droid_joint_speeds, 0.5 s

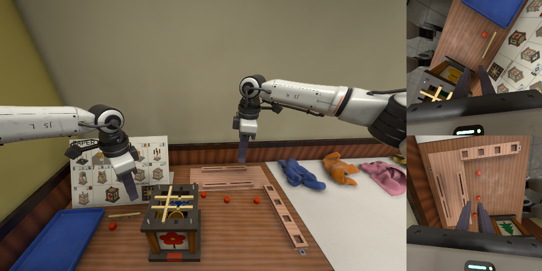R joints 106 42 -101 78 -78 92 -28, 540 -281 1027, 0 0 -100, -89 45 0, 18. L joints 113 19 -120 79 -63 74 -15, 527 111 976, -1 0 -100, 91 41 0, 24. Torso joints 380. Base. Camera 157 -25 1374, 83 -23 -50, -27 -96 0

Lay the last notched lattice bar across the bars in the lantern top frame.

[0.00, 0.00, 0.00, 0.00, 0.00, 0.00, 0.00, 0.86, -0.46, 0.10, -0.01, -0.32, -0.25, -0.20, -1.18, 0.82, 0.000, 0.000, 0.000, 0.000]
